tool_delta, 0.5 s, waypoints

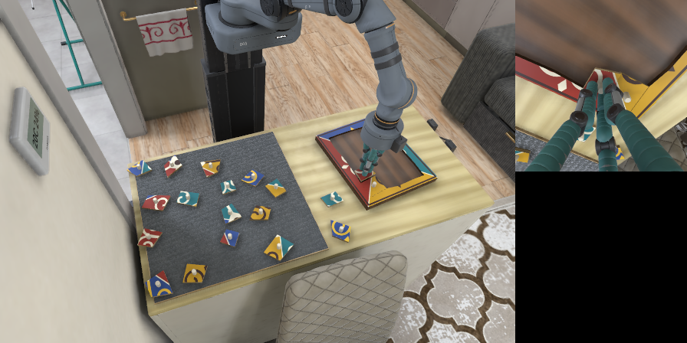R 334 873 650, -1 100 -5, 99 2 14, 10. Base. Camera 921, 0 81 59, 100 0 0

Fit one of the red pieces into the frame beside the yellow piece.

R499499510500500500490
